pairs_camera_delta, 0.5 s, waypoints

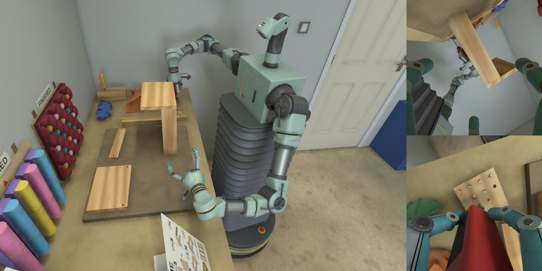R -175 -266 1490, 0 76 65, -59 53 -62, 38, tips 0 -23 146, 26 15 146, -24 13 146. L -76 117 1010, -37 -57 73, -93 18 -33, 128, tips 0 72 146, 62 -36 147, -62 -37 147. Base. Camera 900, 6 -78 -63

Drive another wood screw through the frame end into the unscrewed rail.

R: position x=+0 y=+0 z=-1 rotation rx=+0.0 ry=+0.0 rz=-0.1 grip=-15 thumb thumb_x=+0 thumb_y=+37 thumb_z=-24 index index_x=-45 index_y=-26 index_z=-36 middle middle_x=+43 middle_y=-24 middle_z=-35 | L: position x=+0 y=+0 z=+0 grip=+1 index index_x=+1 index_y=-1 index_z=+0 middle middle_x=+0 middle_y=+0 middle_z=+0 | base forward=+0 left=+0 turn_left=+0.0
